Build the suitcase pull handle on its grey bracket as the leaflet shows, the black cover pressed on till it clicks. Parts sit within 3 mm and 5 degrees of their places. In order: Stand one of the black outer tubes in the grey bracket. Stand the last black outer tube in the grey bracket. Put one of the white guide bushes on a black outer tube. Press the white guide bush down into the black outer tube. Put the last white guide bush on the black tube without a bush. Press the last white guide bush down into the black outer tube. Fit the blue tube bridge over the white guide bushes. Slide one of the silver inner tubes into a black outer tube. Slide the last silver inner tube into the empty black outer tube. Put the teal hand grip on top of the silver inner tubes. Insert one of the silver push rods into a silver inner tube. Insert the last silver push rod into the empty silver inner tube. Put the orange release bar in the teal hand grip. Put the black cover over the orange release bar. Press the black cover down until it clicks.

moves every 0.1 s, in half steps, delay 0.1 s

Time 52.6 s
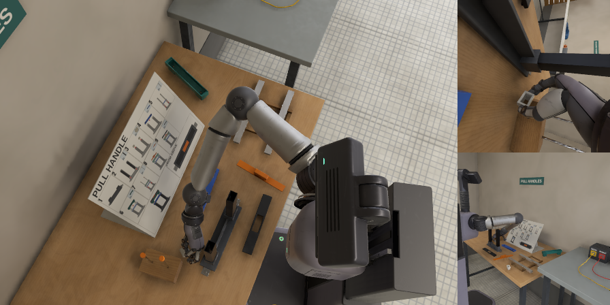C568 R467826304454583470547494412033t516519605i517559606m505570605r492534556e508749388

R491490514498540439500
R491494514498540439500
R492496516498540439500
R492500516498540439500
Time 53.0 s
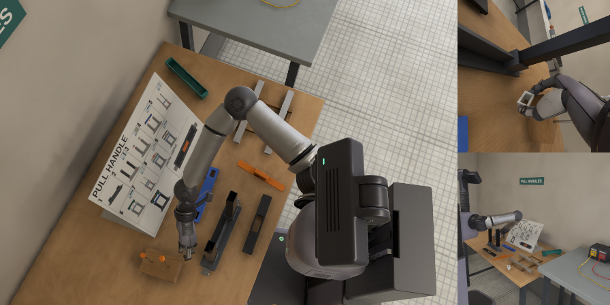C568 R466826307480595477520481404033t516519605i517559606m505570605r492534556e507746386

R492500516498540439500
R492502516498540439500
R492502516498542439500
R491504518498542439500
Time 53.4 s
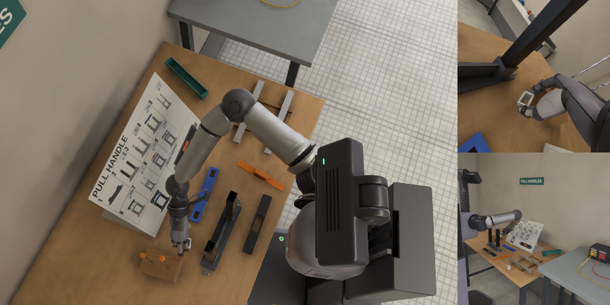C568 R466826310510597477488478403033t516519605i517559606m505570605r492534556e505745383

R491504518498542439500
R494506517497540438500
R494508517498540441500
R494512517497538443500
